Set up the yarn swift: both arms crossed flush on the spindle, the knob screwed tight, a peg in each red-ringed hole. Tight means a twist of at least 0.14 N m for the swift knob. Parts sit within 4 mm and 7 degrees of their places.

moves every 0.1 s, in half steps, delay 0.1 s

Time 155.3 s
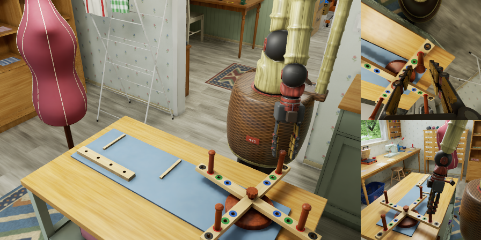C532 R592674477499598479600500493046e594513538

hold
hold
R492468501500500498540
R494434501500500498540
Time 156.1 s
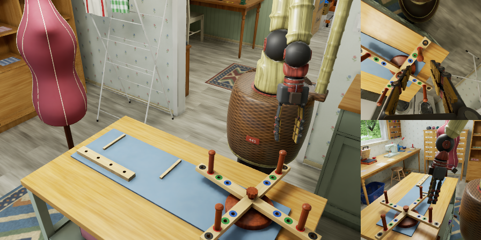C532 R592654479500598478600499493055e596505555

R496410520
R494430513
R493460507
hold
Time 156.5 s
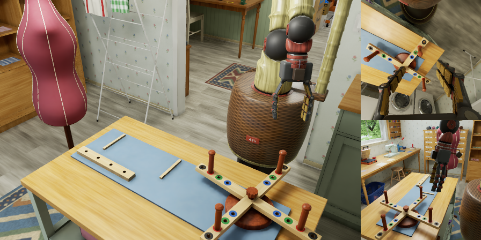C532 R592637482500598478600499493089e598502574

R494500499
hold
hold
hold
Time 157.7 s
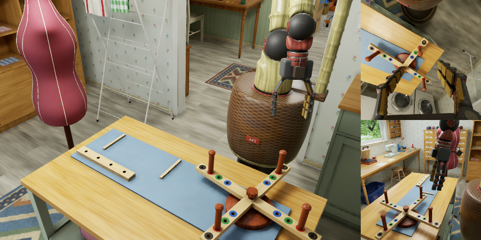C532 R592636483500598479600499493090e598502576

hold
hold
hold
hold
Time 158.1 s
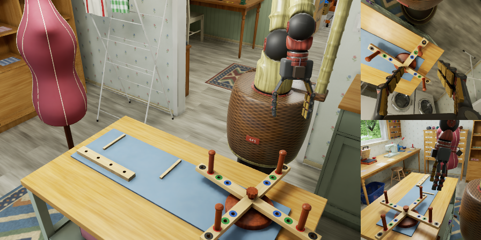C532 R592636483500598479600499493090e598502576

done
